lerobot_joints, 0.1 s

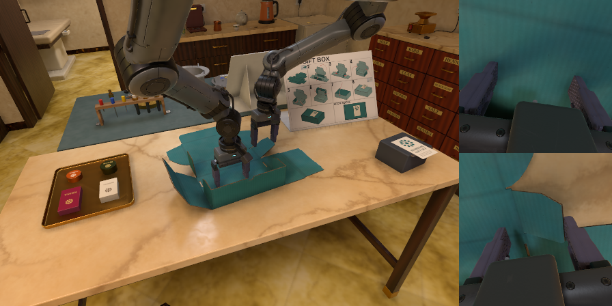R joints 23 35 -64 83 -54 -43 130, 348 -190 858, 2 5 -100, -35 -93 -5, 71. L joints 42 6 -103 62 -50 -33 119, 316 10 815, 0 0 -100, -35 -94 0, 94. Torso joints 673. Base. Camera -209 485 1402, 61 -55 -57, -69 -72 -4
{"right_j1.pos": 23.3, "right_j2.pos": 35.3, "right_j3.pos": -63.6, "right_j4.pos": 83.3, "right_j5.pos": -54.2, "right_j6.pos": -43.0, "right_j7.pos": 129.5, "right_grip.pos": 76, "left_j1.pos": 42.1, "left_j2.pos": 6.1, "left_j3.pos": -102.7, "left_j4.pos": 62.4, "left_j5.pos": -49.5, "left_j6.pos": -33.4, "left_j7.pos": 119.0, "left_grip.pos": 100, "t1.pos": 672.7, "forward.pos": 0.0, "left.pos": 0.0, "turn_left.pos": 0.0}

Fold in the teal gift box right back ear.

{"right_j1.pos": 21.7, "right_j2.pos": 38.3, "right_j3.pos": -63.3, "right_j4.pos": 85.6, "right_j5.pos": -50.6, "right_j6.pos": -39.6, "right_j7.pos": 126.5, "right_grip.pos": 75, "left_j1.pos": 41.6, "left_j2.pos": 6.1, "left_j3.pos": -103.3, "left_j4.pos": 61.5, "left_j5.pos": -48.3, "left_j6.pos": -32.8, "left_j7.pos": 118.0, "left_grip.pos": 100, "t1.pos": 671.6, "forward.pos": 0.0, "left.pos": 0.0, "turn_left.pos": 0.0}
